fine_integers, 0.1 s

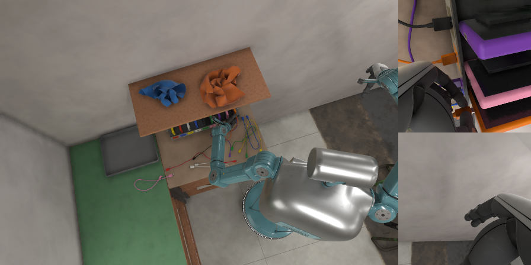R 472 -23 654, 0 0 -100, 100 0 0, 96, tips 15 -12 123, 21 106 124, 4 106 125. L 379 479 94, 95 -29 -8, 10 4 99, 1, tips 16 -35 106, 18 -58 108, 7 -45 63. Base. Camera -260 317 1653, 27 21 -94, 39 -92 -9
47184,-2282,65412,-22196,-22222,44,9600,1503,-1201,12308,2122,10562,12425,404,10632,12533,37927,47898,9399,13559,10844,9096,132,1584,-3511,10596,1826,-5835,10820,662,-4451,6292,0,0,0

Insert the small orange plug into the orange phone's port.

47231,-2269,65396,-22196,-22220,50,9600,1500,-1198,12309,2123,10560,12426,403,10630,12534,37618,47312,9368,13628,10560,9126,484,1593,-3287,10610,1826,-6037,10821,657,-4454,6371,-1,-1,1
